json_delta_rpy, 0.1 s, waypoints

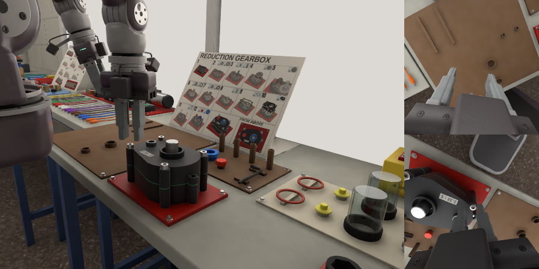R 289 -113 994, 0 -1 -100, -59 81 0, 21. L 374 192 1047, 24 -17 -95, -59 -80 -1, 57. Base. Camera 13 -607 1168, 66 69 -30, 73 -69 3

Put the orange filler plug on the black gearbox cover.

{"right": {"position": {"x": 21.9, "y": -8.6, "z": 11.7}, "rotation": {"roll": -0.3, "pitch": -0.1, "yaw": 15.2}, "grip": 0.42}, "left": {"position": {"x": 0.1, "y": -0.3, "z": 0.4}, "rotation": {"roll": -0.3, "pitch": 0.3, "yaw": 0.1}, "grip": 0.61}, "base": {"forward": 0.1, "left": 0.0, "turn_left": 0.0}}
